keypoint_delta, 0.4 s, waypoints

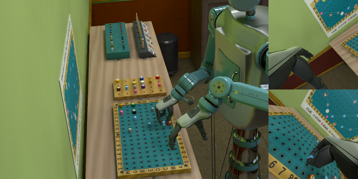R 65 1112 1578, -6 100 0, -99 -6 -8, 3, tips 15 33 124, 16 58 126, 7 45 63. L 126 861 1104, 0 100 0, 97 0 25, 96, tips 15 12 123, 21 -106 124, 4 -106 125. Base. Camera 1189, -3 51 86, 100 6 0

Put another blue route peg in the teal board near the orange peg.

R501518488496499499505500500t501508498i501492498m500500500 L500500500 B500500500
